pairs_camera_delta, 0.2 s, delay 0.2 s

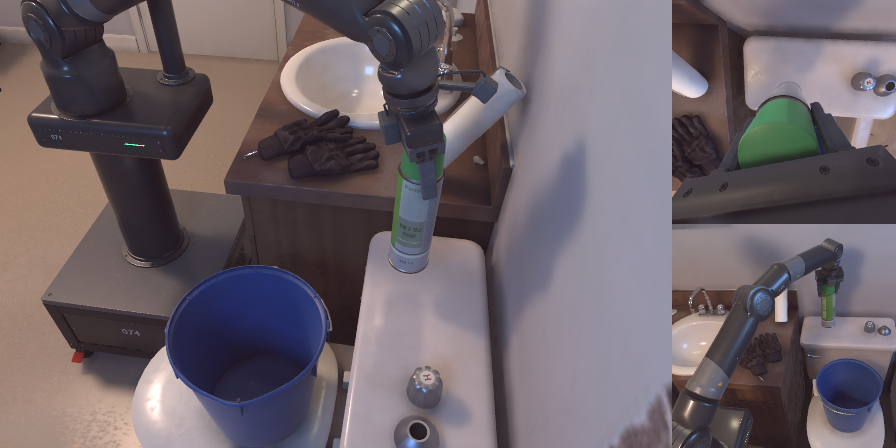R 123 -72 751, 21 67 71, 16 69 -70, 65. Camera 1023, 0 -72 -70

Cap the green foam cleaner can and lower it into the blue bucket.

position x=-97 y=+1 z=-33 rotation rx=+0.0 ry=+7.5 rz=+7.4 grip=-7
